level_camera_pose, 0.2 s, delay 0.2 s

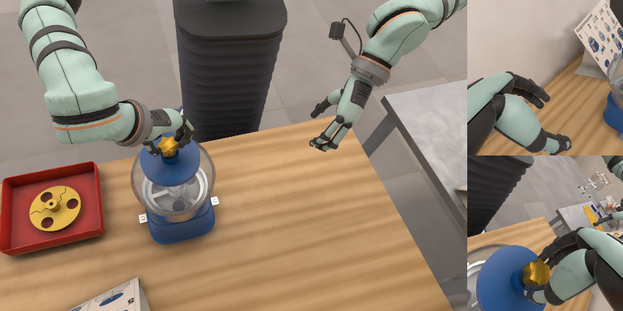R -77 498 304, 0 100 0, 82 0 57, 33, tips 12 15 104, 18 61 105, 3 59 106. L 190 482 343, -42 91 4, 9 0 100, 52, tips 13 -7 105, 18 -72 105, 4 -71 105. Camera 825, 7 86 50, 100 -8 0
R481624326500600500582500557033t500500500i500500500m500500500 L548620336458591504509500600052t500500500i500500500m500500500

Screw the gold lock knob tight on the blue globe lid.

R481625326500600500600500509015t501515498i499492499m501497498 L548621336458591504509500600053t500501500
